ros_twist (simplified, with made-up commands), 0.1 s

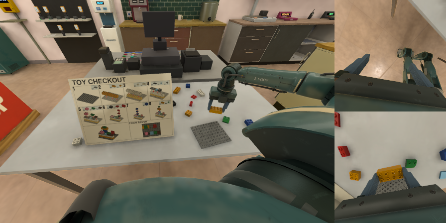R 374 -487 73, 1 0 -100, -67 -74 0, 63. L 261 400 248, 0 0 -100, 0 -100 0, 110. Base. Head -29 45. Camera 101 -39 500, 62 -34 -70, -48 -88 0

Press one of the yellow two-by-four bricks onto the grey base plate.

right_twist: {linear: {x: -0.074, y: 0.157, z: -0.018}, angular: {x: -0.02, y: -0.02, z: 0.66}}
right_gripper: {position: 0.053}
left_twist: {linear: {x: 0.000, y: 0.000, z: 0.000}, angular: {x: 0.00, y: 0.00, z: 0.00}}
left_gripper: {position: 0.110}
cmd_vel: {linear: {x: 0.000, y: 0.000}, angular: {z: 0.00}}
head: {pan: 0.00, tilt: 0.00}
